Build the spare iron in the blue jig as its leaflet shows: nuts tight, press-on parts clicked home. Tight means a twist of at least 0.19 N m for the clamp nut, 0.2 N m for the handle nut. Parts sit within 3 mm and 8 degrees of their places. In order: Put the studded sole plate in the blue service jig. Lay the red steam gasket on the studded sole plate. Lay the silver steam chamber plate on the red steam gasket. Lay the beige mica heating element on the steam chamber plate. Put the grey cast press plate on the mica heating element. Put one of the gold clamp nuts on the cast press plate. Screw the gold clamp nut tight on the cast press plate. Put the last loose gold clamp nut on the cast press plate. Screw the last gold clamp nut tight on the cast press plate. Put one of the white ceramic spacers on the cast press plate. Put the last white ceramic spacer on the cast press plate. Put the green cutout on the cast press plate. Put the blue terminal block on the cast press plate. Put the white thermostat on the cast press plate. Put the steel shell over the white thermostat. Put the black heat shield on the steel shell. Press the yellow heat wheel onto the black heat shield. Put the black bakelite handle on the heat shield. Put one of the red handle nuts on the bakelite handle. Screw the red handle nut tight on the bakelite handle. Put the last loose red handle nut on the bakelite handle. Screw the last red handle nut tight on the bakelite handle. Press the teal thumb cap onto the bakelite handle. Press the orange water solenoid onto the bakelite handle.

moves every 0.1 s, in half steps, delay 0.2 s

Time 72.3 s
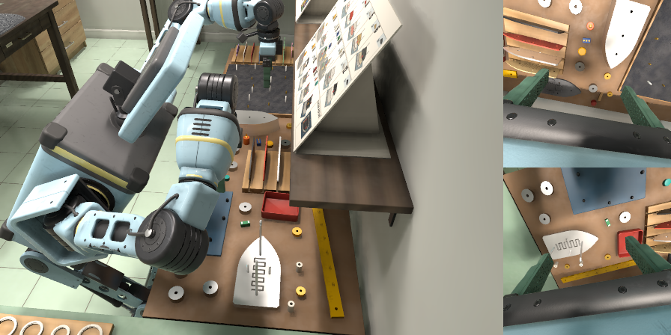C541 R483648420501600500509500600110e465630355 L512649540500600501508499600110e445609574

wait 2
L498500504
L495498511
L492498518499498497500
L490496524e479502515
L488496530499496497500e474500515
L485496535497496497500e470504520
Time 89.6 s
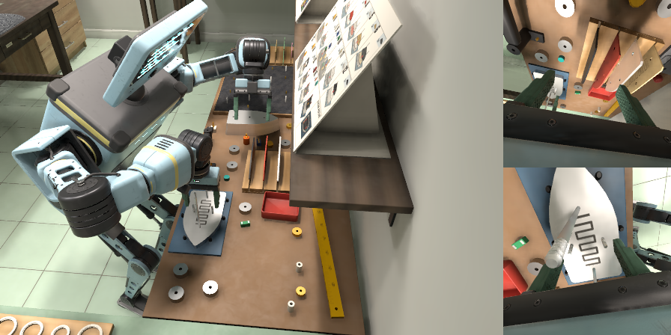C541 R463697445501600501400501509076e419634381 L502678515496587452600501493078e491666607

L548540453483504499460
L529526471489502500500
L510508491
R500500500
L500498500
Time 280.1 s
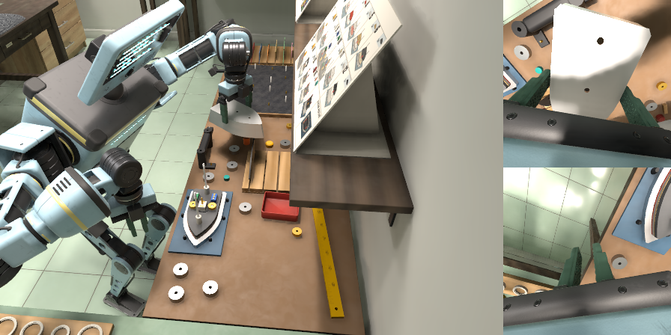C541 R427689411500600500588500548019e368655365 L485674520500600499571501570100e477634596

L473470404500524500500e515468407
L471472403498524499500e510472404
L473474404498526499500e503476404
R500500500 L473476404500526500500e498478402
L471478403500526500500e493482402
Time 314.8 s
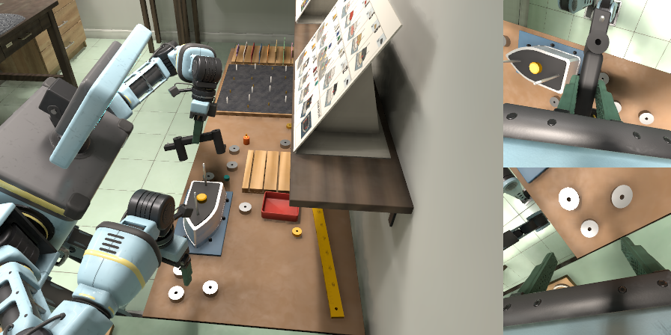C541 R450689379500600500592500462097e420646309 L457669483478591466485531594025e429641564

L507450451498446530500e531496474
L510454446501446529500e532494470
L512456440504446526500e533484464
L513462434507446525500e538484455
L513470427510444522500e535476452
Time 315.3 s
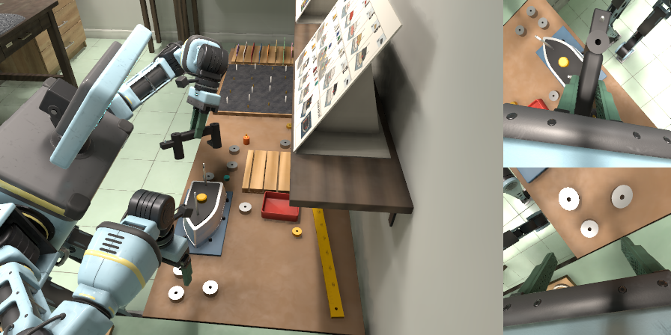C541 R450689379500600500592500462097e420646309 L460657468475585454434519572025e437639556

L513482427514444519500e538480446
L511496427516442513500
L508508434517446507500
L504506460511466505500
L501502487504488502500
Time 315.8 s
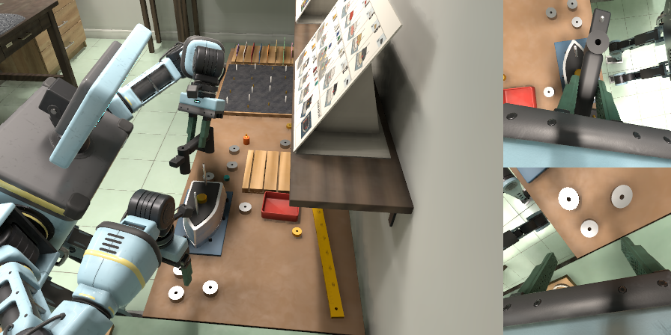C541 R450689379500600500592500462097e420646309 L462655449487589456405502532025e445632543

hold
hold
hold
hold
L502522486509476499500
L504542476516456498500
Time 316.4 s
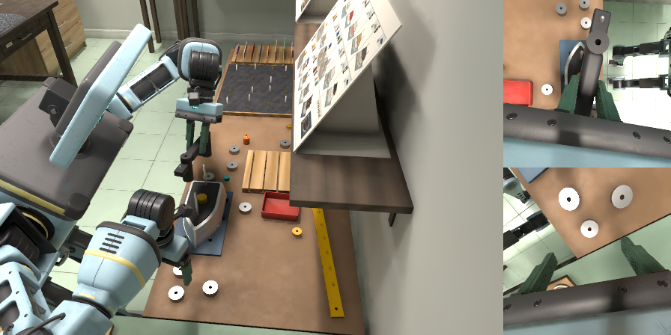C541 R450689379500600500592500462097e420646309 L463655449487589456405501530025e446631541

L501530481512468498500
hold
L501500503500498500500
hold
L500500500
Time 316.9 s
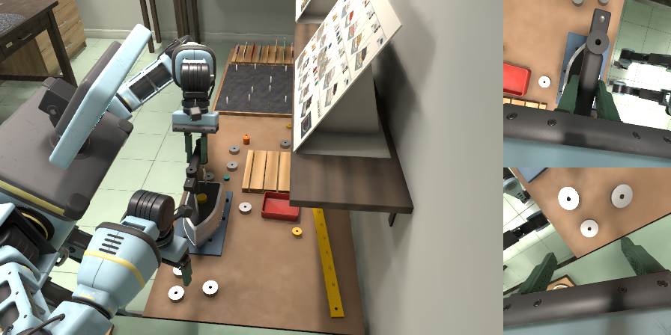C541 R450689379500600500592500462097e420646309 L463661445497592462400501509025e446628539

L500506500
L500514500
L500516500499500502500
L500514500
L500508500
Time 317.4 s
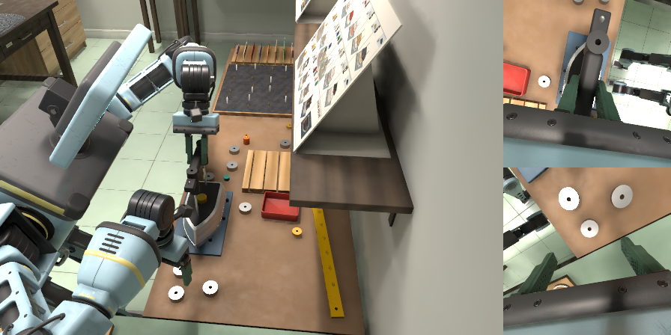C541 R450689379500600500592500462097e420646309 L463663445497592462400500509025e446629539

hold
hold
L502534501
L502568501
L502582501e507530509
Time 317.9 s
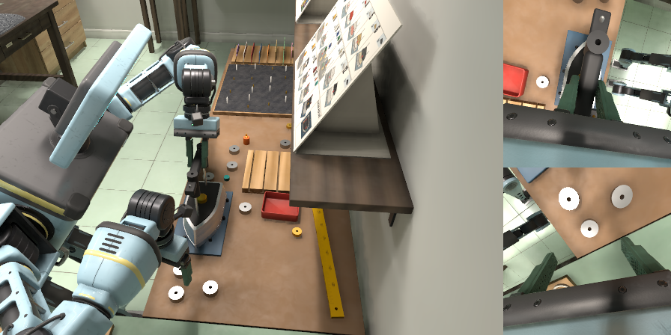C541 R450689379500600500592500462097e420646309 L463667445497592461400500509025e447631540

L500574500e506526507
L500552500e506520502
L502532501e504514500
L502512501e501506503
hold
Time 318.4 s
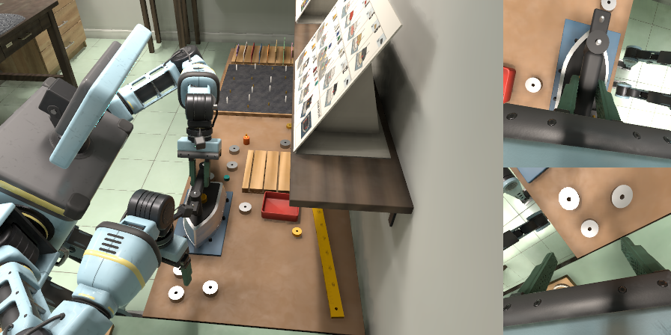C541 R450689379500600500592500462097e420646309 L463684445496592462400500509025e448637541

hold
hold
L500504500500500500514
L502504501500500500507
L500502500
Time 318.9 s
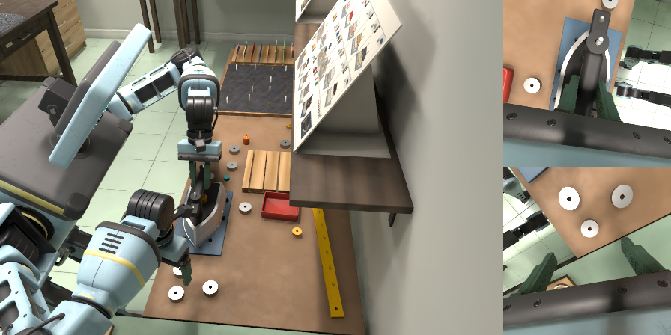C541 R450689379500600500592500462097e420646309 L463684445497592462400500509031e448637541

L500498500
hold
hold
hold
L500472500
L500444504503502499500
